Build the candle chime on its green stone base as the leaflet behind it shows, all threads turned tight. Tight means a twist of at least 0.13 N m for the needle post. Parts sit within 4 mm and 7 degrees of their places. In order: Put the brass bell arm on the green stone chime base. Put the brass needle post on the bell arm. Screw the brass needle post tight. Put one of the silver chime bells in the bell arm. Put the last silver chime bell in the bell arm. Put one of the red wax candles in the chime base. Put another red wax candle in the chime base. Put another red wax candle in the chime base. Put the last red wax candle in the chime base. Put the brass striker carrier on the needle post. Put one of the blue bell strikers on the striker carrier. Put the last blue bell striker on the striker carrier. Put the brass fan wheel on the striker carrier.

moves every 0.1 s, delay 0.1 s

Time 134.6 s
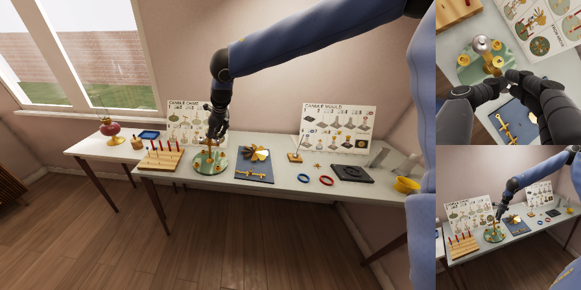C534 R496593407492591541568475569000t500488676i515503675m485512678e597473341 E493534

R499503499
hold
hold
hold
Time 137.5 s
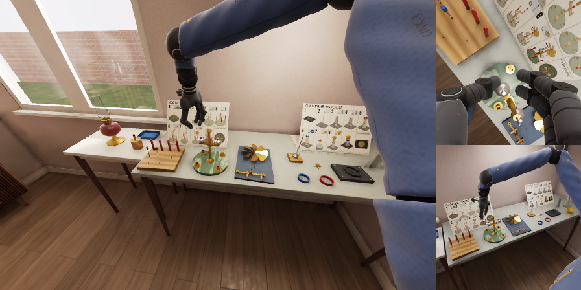C534 R465583419498597525568483572025t500476676i515522678m485523678e559471348 E493534

R461532513495500498500
R463532512496500499500
R467529510497500499500
R472525509498500499500
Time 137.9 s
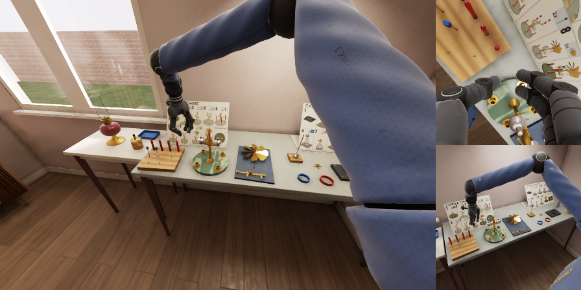C535 R449597425502599516567487573025t500476676i515522678m485523678e538482355 E493534

R476519507499500499500
R482513505
R488507503500500500500
R495502501
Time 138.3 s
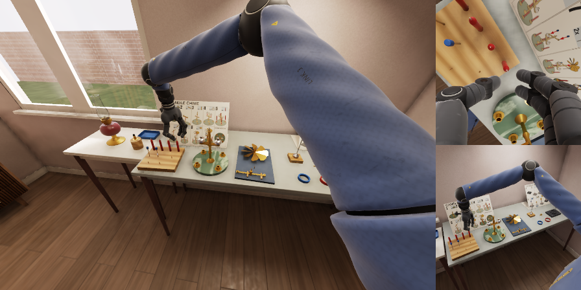C535 R439607429503599512567489573025t500476676i515522678m485523678e524491358 E493534

hold
hold
R500505499
R500512500
